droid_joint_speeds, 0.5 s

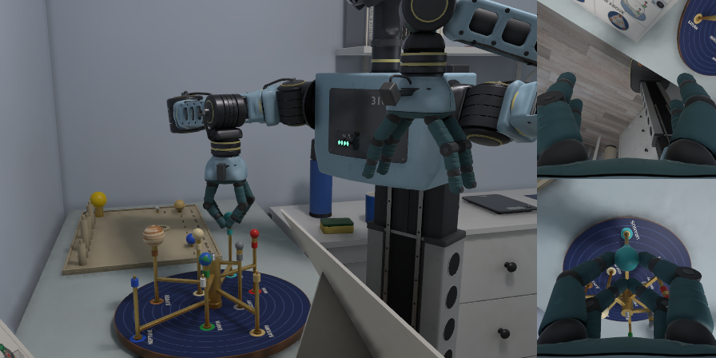R joints 78 57 -78 132 87 -96 -54, 352 -169 149, 0 0 -100, -61 79 0, 21, tips 19 -18 131, 19 19 131, -19 7 130, -19 -5 131. L joints 114 69 -85 120 -68 109 -35, 371 263 307, 0 0 -100, 0 -100 0, 112, tips 19 66 131, 19 -66 131, -19 -66 131, -19 66 131. Torso joints 721. Base. Camera 1007 615 448, -69 -70 -21, -71 70 0

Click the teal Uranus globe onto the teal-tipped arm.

[0.00, 0.00, 0.00, 0.00, 0.00, 0.00, 0.00, 0.62, 0.000, -0.025, 0.001, 0.000, 0.030, 0.004, 0.000, 0.044, 0.005, 0.000, -0.048, 0.005, 0.00, 0.00, 0.00, 0.00, 0.00, 0.00, 0.00, 0.00, 0.000, 0.000, 0.000, 0.000, 0.000, 0.000, 0.000, 0.000, 0.000, 0.000, 0.000, 0.000, 0.000, 0.000, 0.000, 0.000]
